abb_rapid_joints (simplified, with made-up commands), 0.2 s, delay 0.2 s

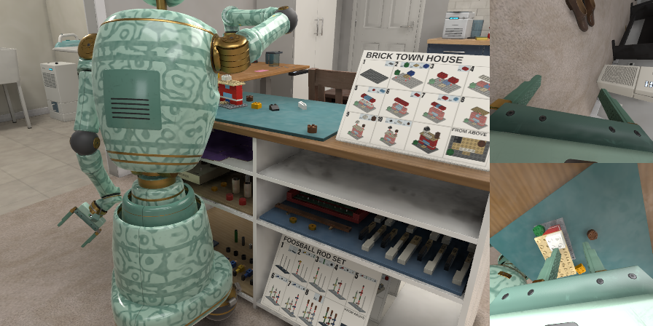R joints 128 29 -99 94 143 -110 50, 555 -129 936, 1 -1 -100, 75 -66 1, 43. L joints -14 0 3 62 114 81 17, 18 392 361, -43 63 -64, -4 70 72, 110. Torso joints 162. Base. Camera -1089 -561 1148, 91 21 -36, 22 -97 -1
T_ROB_R: MoveAbsJ [128.5,29.5,-99.4,93.9,143.0,-110.2,49.8], v10, fine, tool0;
T_ROB_R: g_MoveTo 43.4;
T_ROB_L: MoveAbsJ [-14.4,0.5,3.2,62.4,114.5,80.8,17.4], v10, fine, tool0;
T_ROB_L: g_MoveTo 110.0;
Set_torso [162.4];
Set_base [0.0,0.0,0.0];

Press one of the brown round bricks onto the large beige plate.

T_ROB_R: MoveAbsJ [123.2,35.3,-102.8,92.6,135.2,-104.7,54.4], v300, fine, tool0;
Set_base [0.1,0.0,0.0];
